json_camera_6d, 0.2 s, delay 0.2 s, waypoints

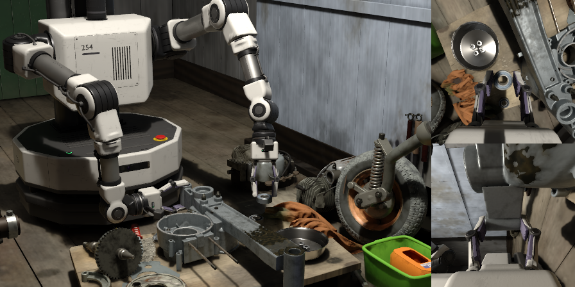R -93 152 1987, 89 -15 44, 1 95 30, 61. L 132 130 1821, 1 100 -8, -100 1 -2, 39. Camera 891, -1 -96 -30
{"right": {"position": [-0.093, 0.152, 1.987], "rotation": [0.465, 0.258, -0.847, 0.012, 0.955, 0.298], "gripper": 0.061}, "left": {"position": [0.132, 0.130, 1.821], "rotation": [0.015, -0.076, -0.997, -1.000, 0.006, -0.015], "gripper": 0.039}}

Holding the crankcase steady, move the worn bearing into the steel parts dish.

{"right": {"position": [-0.093, 0.153, 1.988], "rotation": [0.469, 0.253, -0.846, 0.011, 0.956, 0.292], "gripper": 0.050}, "left": {"position": [0.203, 0.196, 1.810], "rotation": [0.222, -0.094, -0.970, -0.970, 0.077, -0.230], "gripper": 0.028}}
